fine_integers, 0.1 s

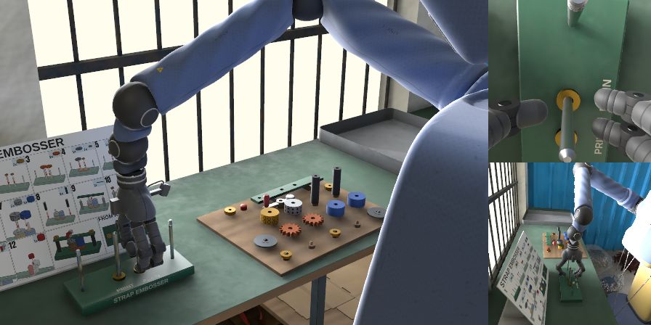R 699 198 877, -1 0 -100, -100 10 1, 41, tips 0 -32 166, 15 32 169, -15 32 169. Camera -291 751 1581, 70 -60 -40, -65 -76 0
69875,19847,87653,21059,-23227,-95,4148,0,-3177,16616,1517,3205,16906,-1517,3236,16879

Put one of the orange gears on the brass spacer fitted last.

69877,19848,87649,21062,-23226,-98,14259,0,-8590,17848,1517,8540,17938,-1517,8564,17909
